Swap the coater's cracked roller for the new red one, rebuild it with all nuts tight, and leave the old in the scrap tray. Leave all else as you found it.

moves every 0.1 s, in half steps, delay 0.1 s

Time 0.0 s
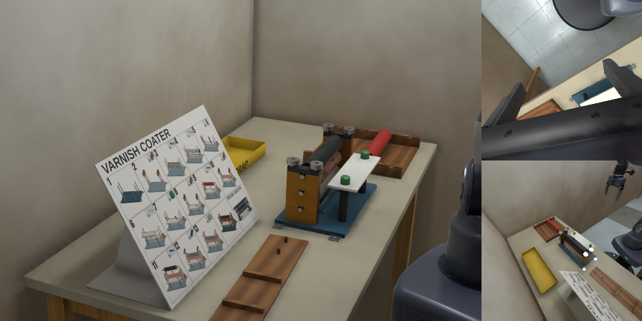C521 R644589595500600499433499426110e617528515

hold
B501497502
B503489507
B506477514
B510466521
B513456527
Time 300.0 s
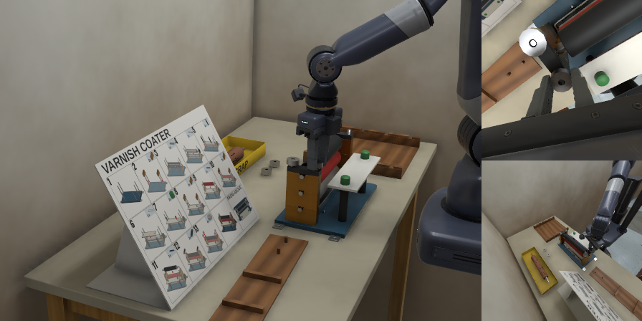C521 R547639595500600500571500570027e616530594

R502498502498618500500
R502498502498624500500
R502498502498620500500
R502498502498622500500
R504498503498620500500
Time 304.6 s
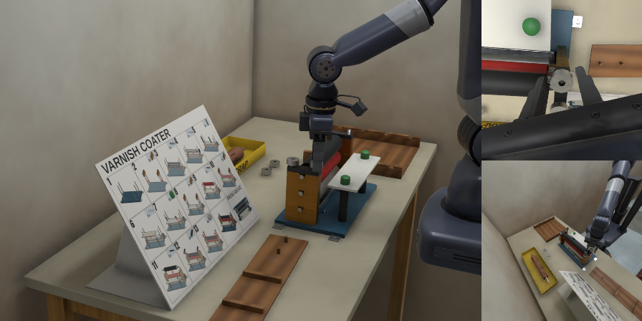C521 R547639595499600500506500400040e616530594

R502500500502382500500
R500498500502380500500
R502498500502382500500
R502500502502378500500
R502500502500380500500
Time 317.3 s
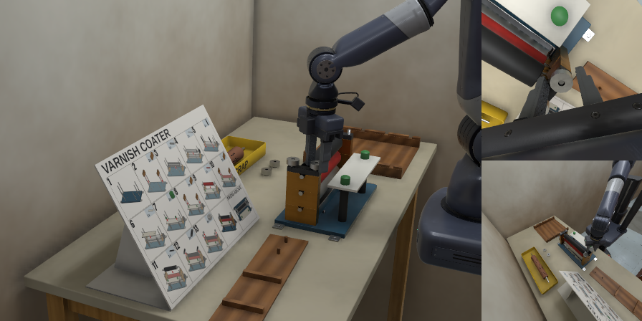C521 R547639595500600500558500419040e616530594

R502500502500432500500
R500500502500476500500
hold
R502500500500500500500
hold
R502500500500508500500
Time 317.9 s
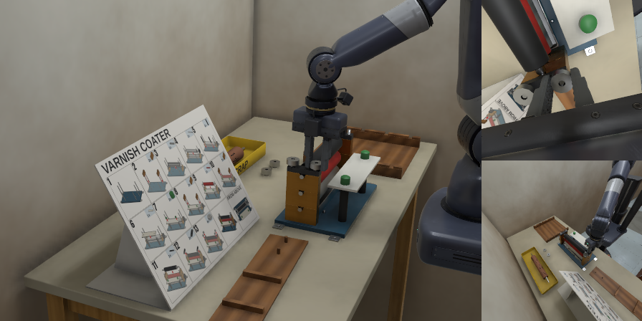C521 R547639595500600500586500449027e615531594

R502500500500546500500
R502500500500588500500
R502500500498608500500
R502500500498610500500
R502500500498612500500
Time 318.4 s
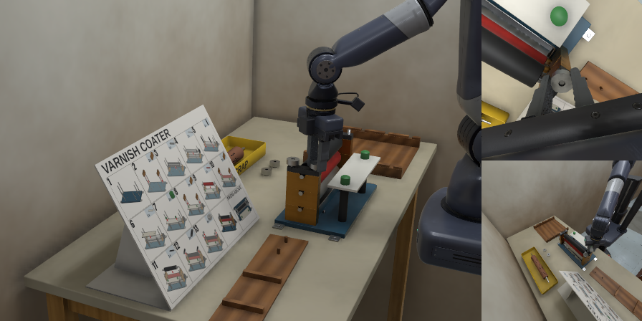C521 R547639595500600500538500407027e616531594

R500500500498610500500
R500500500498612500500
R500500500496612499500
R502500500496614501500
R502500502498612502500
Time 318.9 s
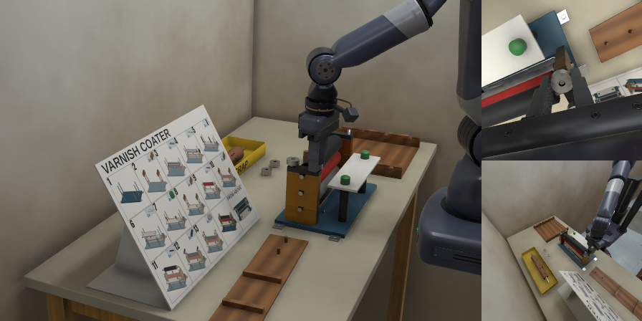C521 R547639595500600501431501428027e615531594

R502500502498610502500
R502500502498610502500
R502500502498612502500
R502500502498612502500
R502500502498614502500
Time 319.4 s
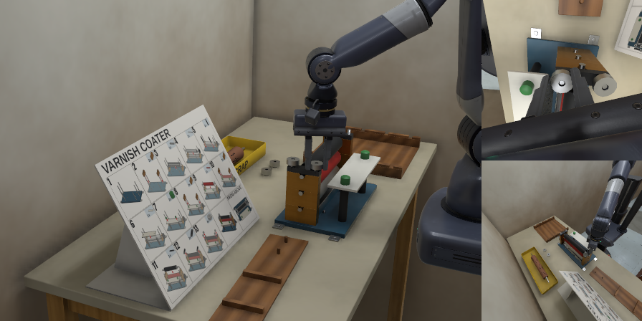C521 R547639595500600500401500512027e615531594

R502500502498612502500
R502500502498612500500
R504500503498606500500
R504500501500570500500
hold
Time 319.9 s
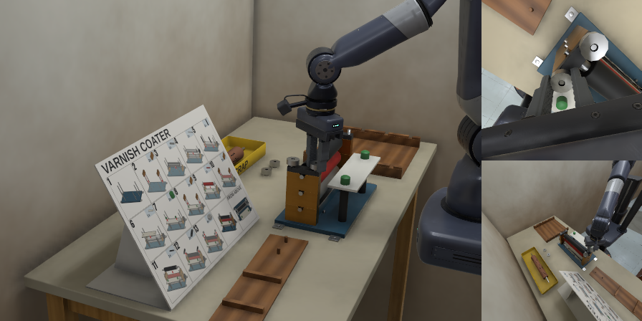C521 R547640595500600500456500590028e615531594

R502500500500508500500
hold
R502500500500504500518
hold
hold
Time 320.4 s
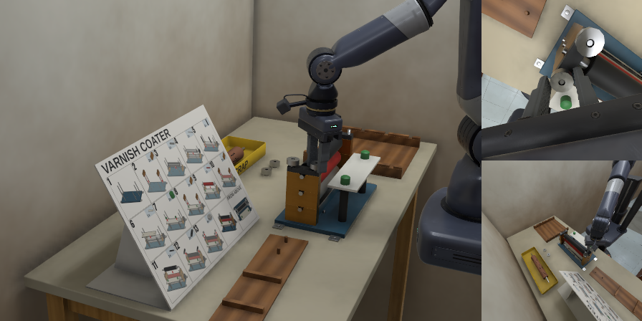C521 R547640595500600500458500591038e615531594

hold
R500494502
R500476502
R501460504500498500500
R496454520500486500500
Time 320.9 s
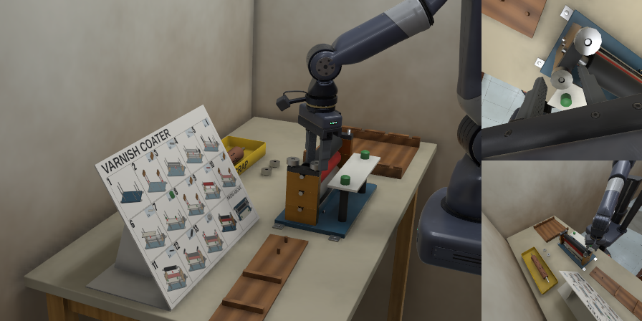C521 R547636595500600500459500591046e616530594

R490462541500470500500
R478476575500448500500
R468490604500430500500
R463498621500418500500
R462500625502412500500
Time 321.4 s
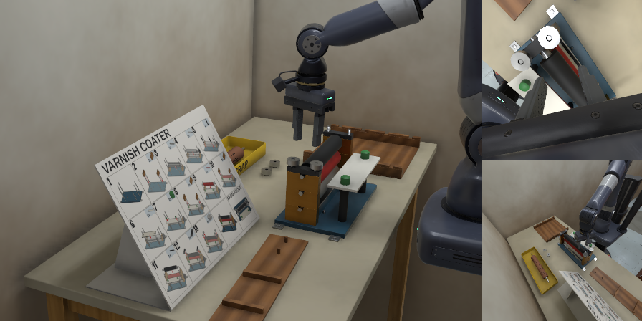C521 R540630616500600499419501558046e613531600

R462500627502408500500
R462500627502406500500
R462500625502410502500
R462502625502408502500
R465516620502408500500
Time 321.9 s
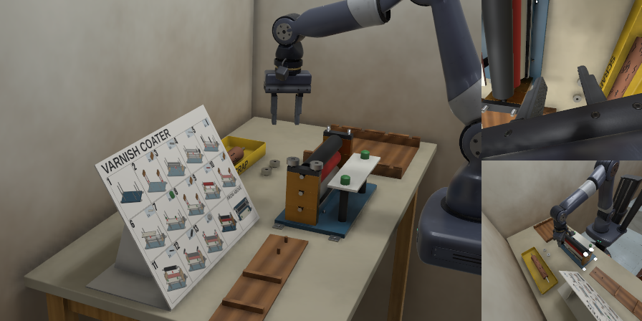C521 R531630647500600499401500486046e602537611

R467536610504408501500
R473568591504408501500
R479596569502410500500
R486610542502416502500
R492610523502422502500
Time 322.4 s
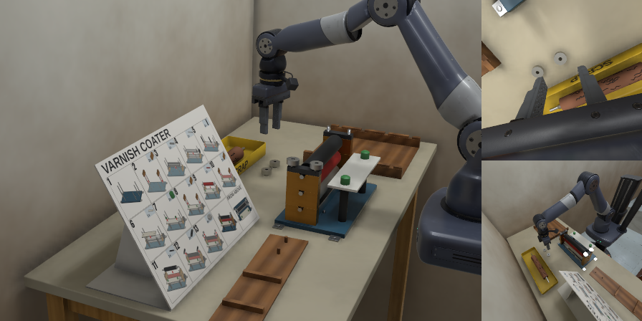C521 R523647672500600499445500416046e588551628

R498590510502438500500
R500562502502458500500
R502530498502478500500
hold
hold
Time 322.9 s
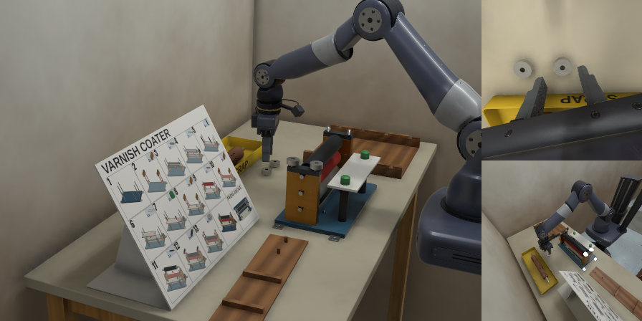C521 R523665674500600500484500401046e582560633

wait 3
R502498498
hold
hold
R500520498
R500540498
R502550500
R502548500500500502500
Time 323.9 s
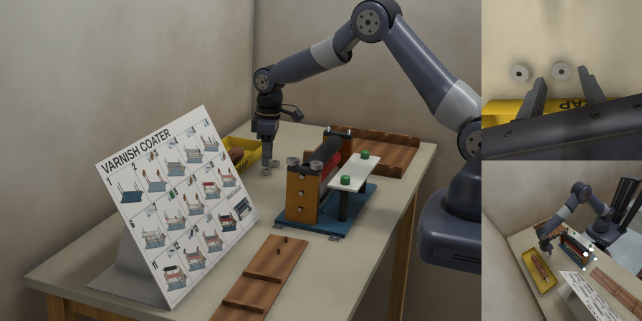C521 R523669673500600500484500401046e580562634

R502528500
hold
hold
hold
R500500498500500500460
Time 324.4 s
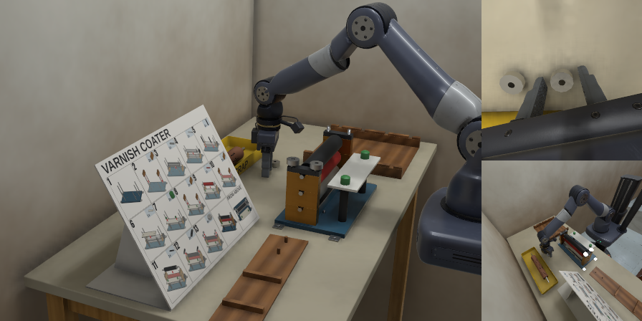C521 R523676674500600500484500401046e579565635

R500500498500500500460
R502498500500500500460
hold
hold
hold
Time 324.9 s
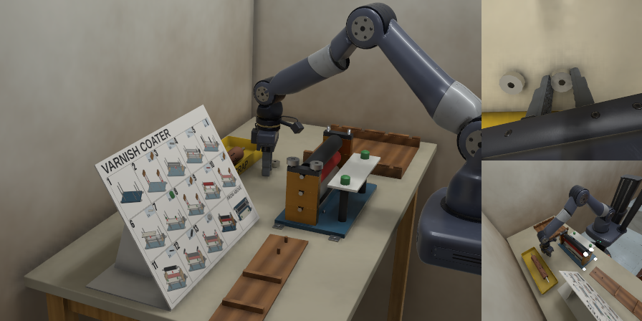C521 R523676674500600500484500401027e578566635

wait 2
R502474498
R502446498500494500500
R504416499500464500500
R507394497500432500500
R515378497502406500500
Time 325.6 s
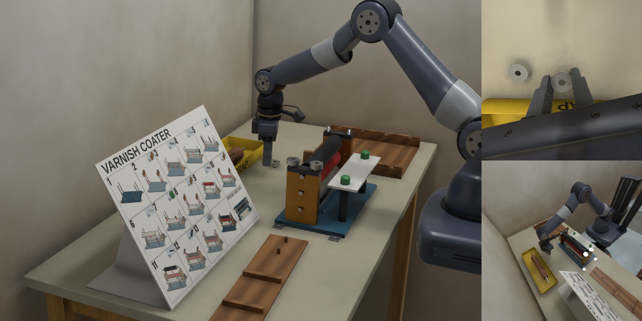C521 R523663673500600500502500400027e584558632

R526374493502392500500
R543378488500388498500
R561392481500388498500
R584418475500386500500
R603450470502388500500
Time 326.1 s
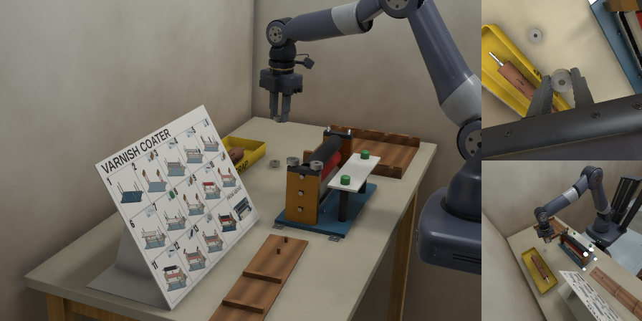C521 R532634671500600500579500439027e596545625

R610478468502388500500
R610496466500388498500
R586514473500398498500
R554524486502416498500
R526530493500450498500
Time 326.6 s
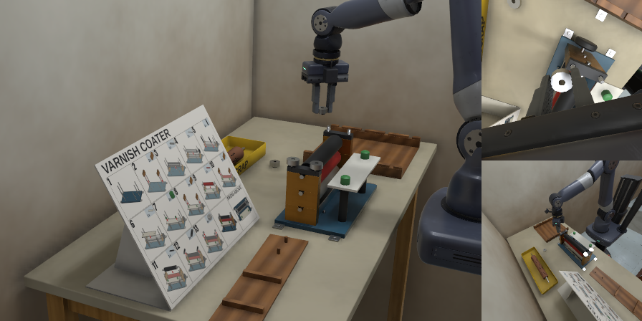C521 R558628662499600500593501536027e617532613

R509528498500482500500
R500516500
hold
hold
R500512500
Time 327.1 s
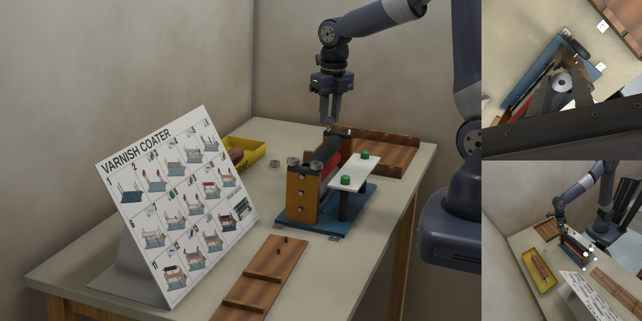C521 R562634661500600500583500556027e617532613

R500522502
R502516502
hold
hold
hold
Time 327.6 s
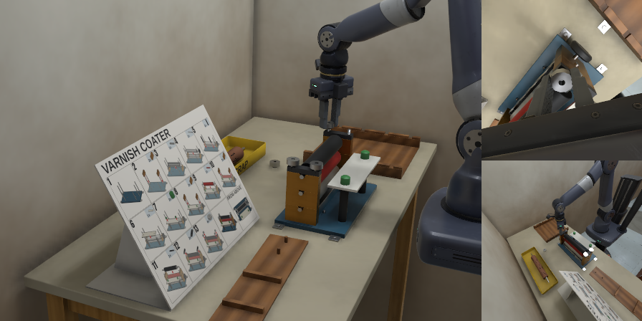C521 R562637662500600500583500556027e616533615

R500504500
R500508500500508500500
R500508500500548500500
R502504500498592502500
R502504500498614500500
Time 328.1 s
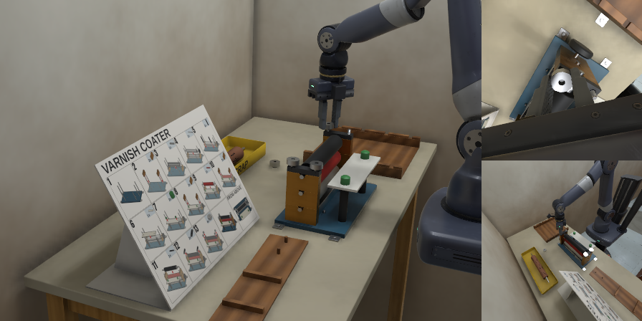C521 R561638662500600500594500534027e615533615

R502504500498620500500
R500504500498620502500
R500504500498618502500
R500504500498618502500
R500504500498620502500
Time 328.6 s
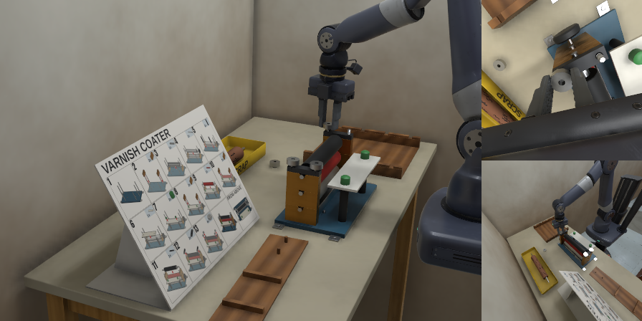C521 R562638662500600500573500432027e615533615

R500504500498620502500
R500504500498618502500
R500504500498618502500
R500504500498620502500
R500504500498620502500
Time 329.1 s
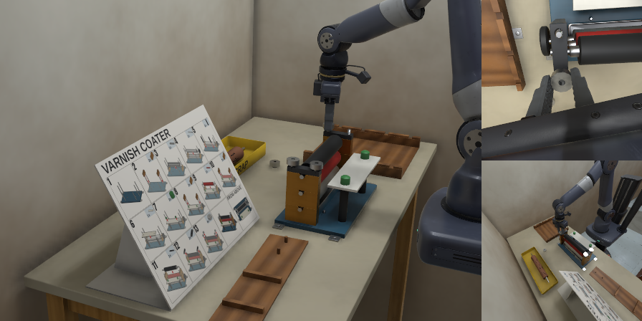C521 R562638662500600500472500404027e615533615

R500504500498620502500
R500504500498620502500
R500504500498620502500
R500504500498620502500
R500504500498618502500
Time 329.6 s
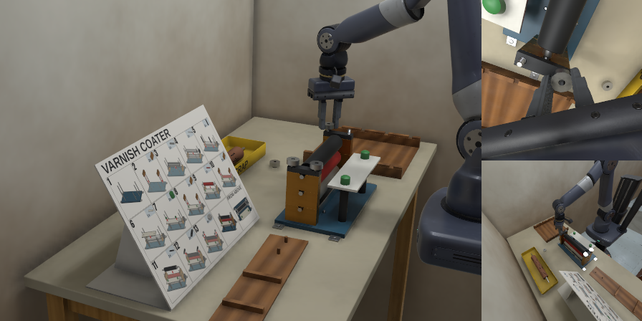C521 R561638662501600501402501483027e615533615

R502504500498620502500
R502504500498620502500
R502504500500620502500
R502504500500622502500
R502504500500620502500
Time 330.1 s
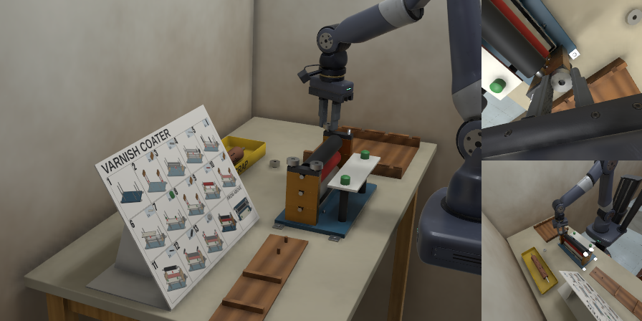C521 R561638662501600500441500580027e615533615

R502504500500618502500
R502504500500620502500
R502504500500612502500
R502504500500570502500
hold
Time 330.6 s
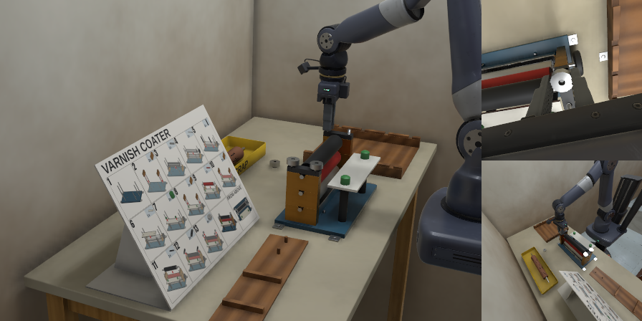C521 R561638662500600500539500592027e615533615

hold
R502504500500502500500
hold
hold
R502502500500500500513
R502500500500492500500
